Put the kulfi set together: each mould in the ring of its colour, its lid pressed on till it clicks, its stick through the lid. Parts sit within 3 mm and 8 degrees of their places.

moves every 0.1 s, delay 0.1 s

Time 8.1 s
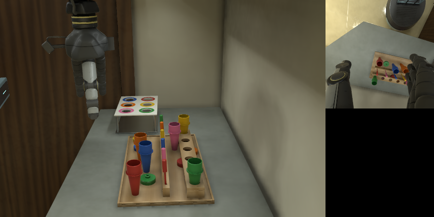C520 R450567458499600501478499597152t500408676i530590678m500590678r470590678e358441497

hold
Ri500503499r500503499
Ri500513494r500513494
Ri500520490r500520490
Ri500528483r500528483
Ri500521485r500521485
Ri500511491r500511491
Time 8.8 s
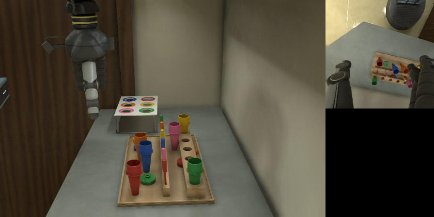C520 R450567458499600501478499597152t500407676i530616665m500590678r470616665e358441497

Ri500505496r500505496
hold
Ri500505496r500505496
R501497500i500505496r500505496
R502493501500499499500
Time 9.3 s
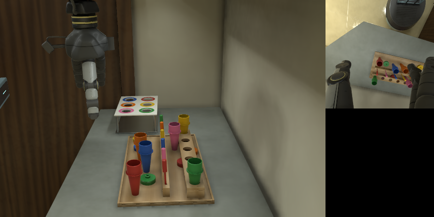C520 R450567458499600501478499597152t500407676i530622660m500590678r470622660e358441497

R506495502500498498500t500504500m500497500
R510504504501498497500t500507500m500493500
R513513504501497497500t500510500m500490500
R512518503501497497500t500510499m500490499
R511518503500497497500t500509499m500490499
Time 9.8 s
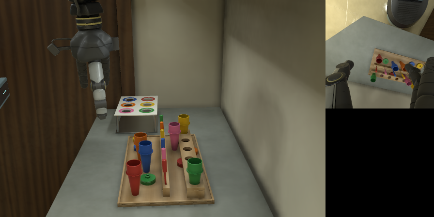C520 R455568459503600502474499597141t500416676i530623659m500581679r470623659e359442497

R510518503501497496500t500508500m500490500
R511518503501497496500t500507500m500490500
R510518503501497497500t500506500m500489500
R510518504500497497500t500507500m500489500
R511519504500498497500t500507500m500489500
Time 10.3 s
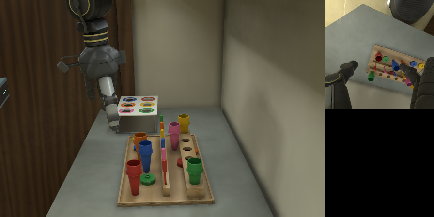C520 R460578461508600504469499595114t500427676i530623659m500565678r470623659e363445492

R511518503501498496500t500508499m500489500
R511518503501497496500t500508499m500488500
R510518503501497497500t500509500m500488500
R510518504501497497500t500509500m500488500
R511519503501497497500t500509500m500489500
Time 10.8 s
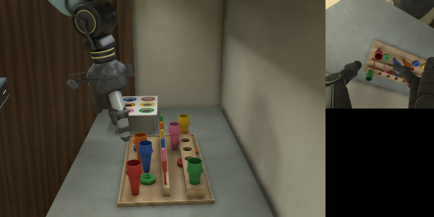C520 R466587463513599505464500593086t500438676i530623659m500547678r470623659e368448488

R510519502501497497500t500509500m500495500
R509519503501498497500t500509500m500496500
R509518503501498497500t500510500
R507517503501498497500t500511500
R505515501t500501500m500498500
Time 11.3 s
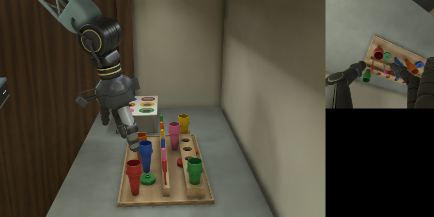C520 R471597465517598508460500592064t500451676i530623659m500539678r470623659e374453483

R502511501t500506499i500499500m500487497r500499500
R501505501t500502500i500502498m500499500r500502498
R501501500t500505500m500503501
R500500500t500504500
Ri500505496r500505496
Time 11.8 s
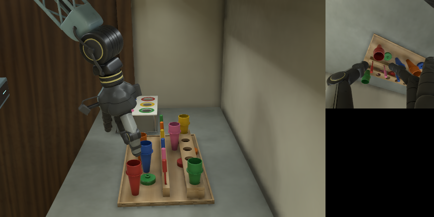C520 R472601465519598508460500591056t500457676i530621660m500536678r470621660e376455480

Rm500501500
Ri500502498r500502498
R500503500
R501507499
R502515499
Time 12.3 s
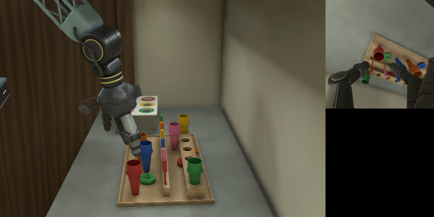C520 R472602465519598508460500591055t500459676i530624657m500538678r470624657e376455480

R503523499500499499500
R503527500
R501525500m500499500
R500520500t500503500m500496500
R500515500t500505500m500495500
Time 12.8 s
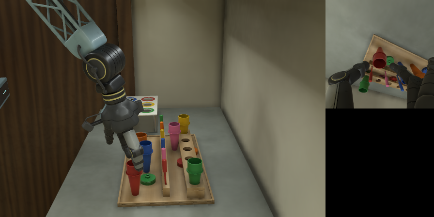C520 R473613465519598509459500591055t500460676i530624657m500538678r470624657e382461476

R500510500m500494500
Rt500505500m500494500
Rt500505500m500494500
Rm500494500
Rt500505500m500494500
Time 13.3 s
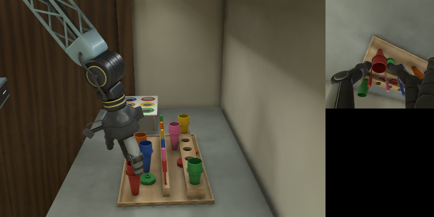C520 R473616465519598509459500591040t500466676i530624657m500529678r470624657e384463475

Rt500502500m500496499
Rt500506498i500495504m500489496r500495504
R500495500t500510497i500493506m500483494r500493506
R500488500t500511497i500492506m500483494r500492506
R500473502t500512497i500492506m500482494r500492506
R500458505i500492506r500492506
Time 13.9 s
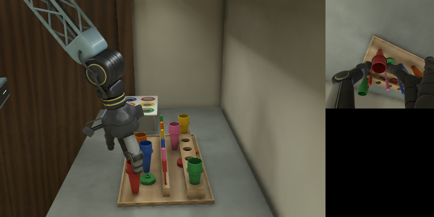C520 R473614465519598509459500591035t500468675i530618662m500526678r470618662e383462475

R500450513500499500500i500492505r500492505
R500449523500497501500i500492505r500492505
R501456535500496501500i500492505r500492505
R502465545500495501500i500492505r500492505
R502477554501494500500i500492505r500492505
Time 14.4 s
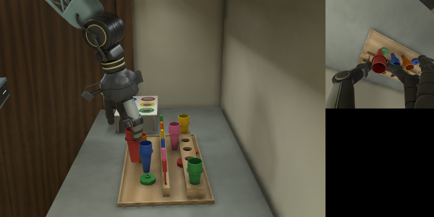C520 R473591473519598509456501590035t500468675i530606670m500526678r470606670e372451486

R502488558501493500500i500493503r500493503
R502496558500493500500
R502500560500493501500
R502502560501493500500i500498501r500498501
R502503559501493500500e507498520
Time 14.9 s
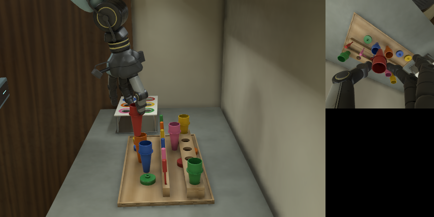C520 R474585502518598511446501584035t500468675i530596675m500526678r470596675e370446497

R501503559501493500500
R502503560500493500500
R502503559500493500500
R502503559501493500500
R502502560501493500500
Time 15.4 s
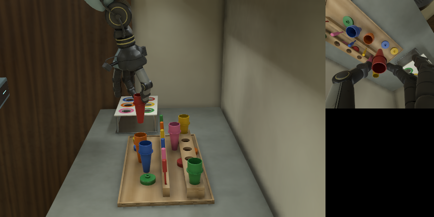C520 R474587533516598513436501577034t500469675i530595676m500526678r470595676e374446508

R502502559500493500500
R501503559500493500500
R501504559501493500500
R502503559501493500500
R502502560500493500500
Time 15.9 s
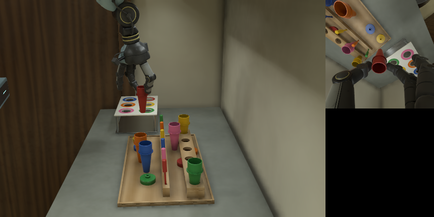C520 R474589563514598515427500569034t500469675i530595676m500526678r470595676e381448517

R501503560500493500500
R501503560501494499500
R502503559501494499500
R501502559501493500500
R502503560500493500500
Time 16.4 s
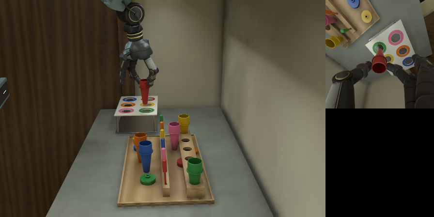C520 R474590593512598517420500560034t500469675i530595676m500526678r470595676e390453529

R502504559500493500500
R501505558500493499500
R501506555501494499500
R501508544501495500500
R501509529501497500500
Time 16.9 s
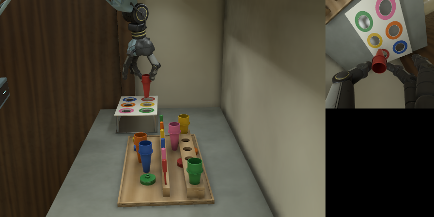C520 R475592623510598518413500550034t500469675i530595676m500526678r470595676e399461543

R501506514501498499500
R500502504
hold
R500500500500500500500
hold
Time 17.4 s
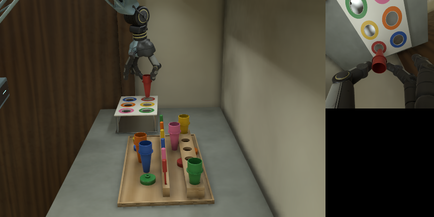C520 R475595631510598519412500547034t500469675i530595676m500526678r470595676e402464547

hold
R500502497
R501507493
R502517493
R502528496e509510507
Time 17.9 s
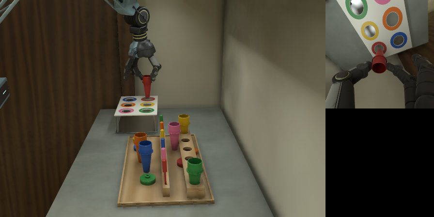C520 R475596631510598519412500547034t500469675i530595676m500526678r470595676e402465547

R500536499
R499537500
R499530499
R500521499m500484495
R499511501t500505499m500492498
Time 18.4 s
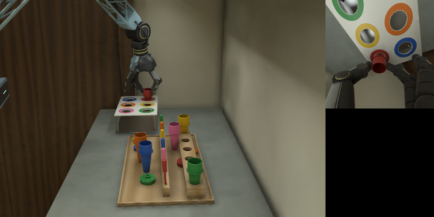C520 R476612629510598518412500547034t500469675i530595676m500526678r470595676e408471551

R499506501t500499500m500499500
R500502500m500501500
Rt500499500
Rt500499500m500500499
Rt500498500m500501500
Rt500494500i500504498m500505500r500504498
Rt500493500i500516492m500508500r500516492
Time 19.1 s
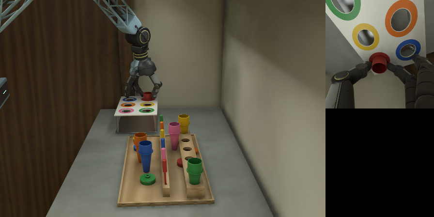C520 R475616630510598519412500547040t500466676i530595676m500529678r470595676e409473552

Rt500496500i500517491m500506500r500517491
Rt500499500i500516490m500503500r500516490
R500497500t500501500i500512491r500512491
R500490500i500511491r500511491
R502482495500502500500i500509493r500509493
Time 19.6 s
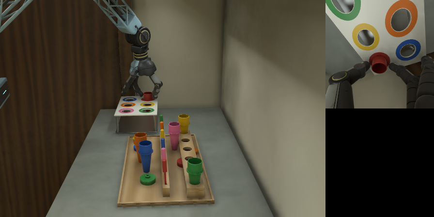C520 R475615630510598519412500547051t500461676i530615665m500536678r470615665e409473552

R507477484500505500500i500506495r500506495
R514479470500510500500
R521484457500515500500
R524491450500517500500
R526496446500518500500
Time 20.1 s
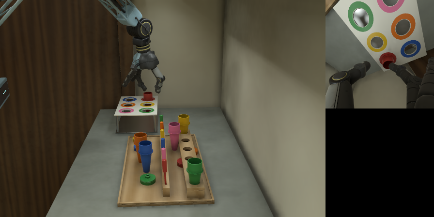C520 R481606619512598517418500558051t500462676i530624657m500536678r470624657e405467546

R526499446500519501500t500498500m500502500
R526500446500519501500
R525500447500518500500
R526500446499518499500
R526500447499519500500
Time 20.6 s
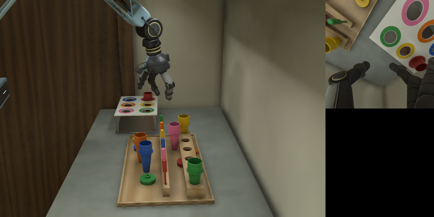C520 R494605592516598513441499581054t500460676i530624657m500537678r470624657e405465537

R526501447500519500500
R525503447500518500500
R524504449499517499500
R521505457499515500500
R515506470499511500500
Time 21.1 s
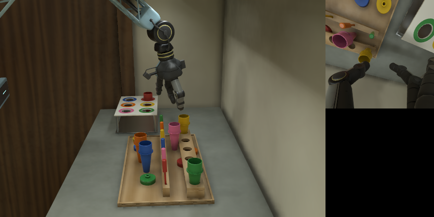C520 R508606565520598507471500596054t500460676i530624657m500538678r470624657e408468531

R508506482500506500500
R503504493
R501501499500501499500
hold
hold
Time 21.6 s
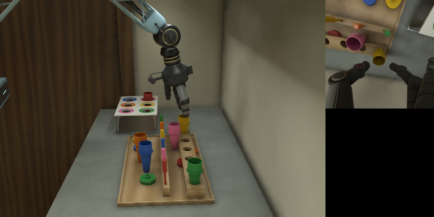C520 R513608556520598504481499598054t500460676i530624657m500538678r470624657e410470529

R501503499
R501508498t500501500m500498500
R501515498t500504500m500495500
R501518499
R500516499t500504500m500495500e507507507
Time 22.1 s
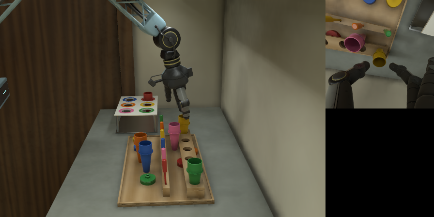C520 R513611556521598504482500598052t500461676i530624657m500536678r470624657e411472529

R500512500t500504500m500495500e504505507
Rt500504500m500495500e502502503
R499502500499500500500t500504500m500495500
Rt500504500m500495500
Rt500501500m500497499
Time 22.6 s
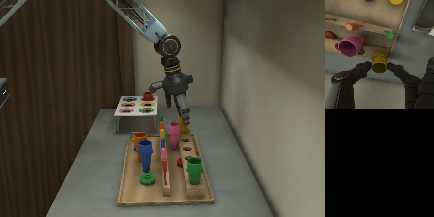C520 R513617555521598504482500598039t500466676i530624657m500529678r470624657e413474531

R500498499t500505499i500497503m500491497r500497503
R500493499t500510497i500493506m500485495r500493506
R500485500t500511497i500493506m500483495r500493506
R500473501t500512497i500492506r500492506
R499465503i500492506m500484495r500492506
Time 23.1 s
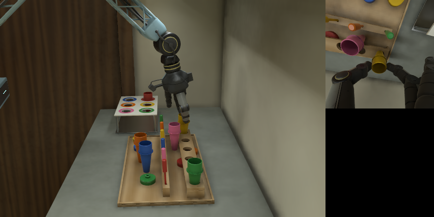C520 R513614556520598503482501598035t500468675i530619662m500526677r470619662e412472532

R492465513500496500500i500492506r500492506
R483470525500492500500i500492505r500492505
R476478536500489500500i500492505r500492505
R472483543500487501500
R470488546500486501500i500494504r500494504
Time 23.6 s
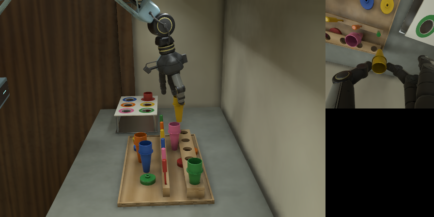C520 R507598564521598505472501596034t500469675i530607671m500526677r470607671e403463532

R470491546500486501500
R469492546500486500500
R469492547501486500500i500500499r500500499
R469493547501486501500
R470495546500486501500i500500499r500500499
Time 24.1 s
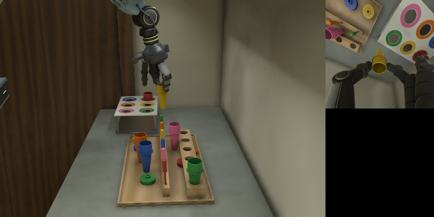C520 R491593588519598510449501586034t500469675i530601674m500526677r470601674e395457537

R471498544500486500500i500496502r500496502
R474501540500487500500i500494503r500494503
R481505529501491501500
R489509516500495501500
R495507507
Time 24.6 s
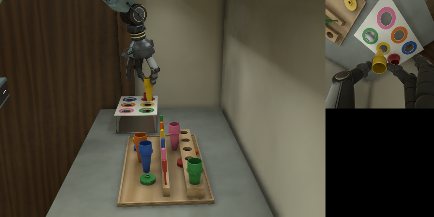C520 R477593608516598514432501573034t500469675i530597676m500526677r470597676e392456542

hold
R500499500501500500500
hold
R501500499
hold
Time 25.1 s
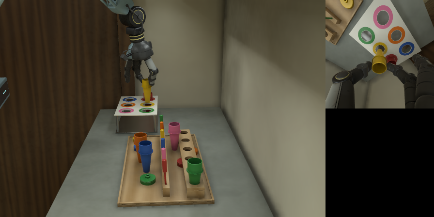C520 R476594610515598514430500572034t500469675i530596676m500526677r470596676e393457543

hold
R500506500
R499513500
R499525500
R499533500
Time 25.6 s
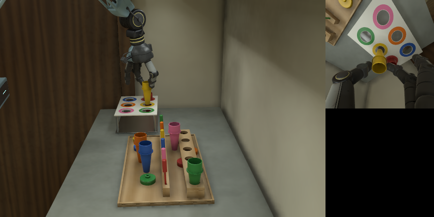C520 R476598610515598515430500572034t500469675i530596676m500526677r470596676e394458543

R499537500
R499534500
R499525500
R499516500t500508498i500499500m500488497r500499500
R500508499t500503499m500496499
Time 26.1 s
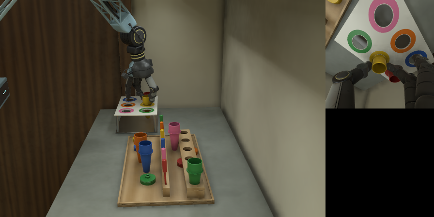C520 R475614610515598515430500572034t500469675i530596676m500526677r470596676e402464547

R500504499t500499500i500501500m500501500r500501500
Ri500501500r500501500
Rt500499500
Rt500499500m500500499
Rt500497500m500502500
Rt500494500i500509495m500507500r500509495
Rt500494500i500517490m500508500r500517490
Rt500497500i500520487m500505500r500520487
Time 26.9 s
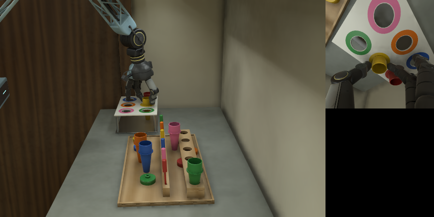C520 R475616610515598515430500572043t500465675i530597675m500531678r470597675e403465548

R500495500i500516489r500516489
R500488500t500501500i500512491r500512491
R503480492500503500500i500508494r500508494
R507476481500507500500i500506496r500506496
R512480466500511500500
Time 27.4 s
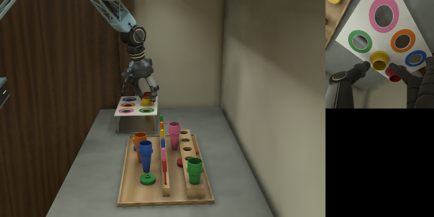C520 R476611609515598514431500573051t500462675i530621660m500536678r470621660e401463546

R516486455500515500500i500501499r500501499
R519493447500517500500
R519497446500518500500t500498500m500501500
R519499446500518500500i500503497m500502500r500503497e499498491
R519500447500518500500
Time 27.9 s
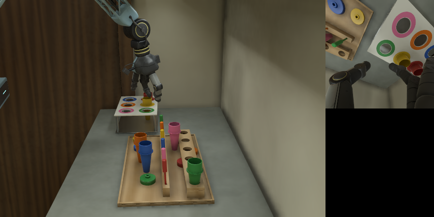C520 R484605587519598510452500588051t500462675i530622660m500536678r470622660e397459538

R520500447499517500500
R519501446499518500500
R519501446500518500500
R519501447500518500500
R519502448499517500500
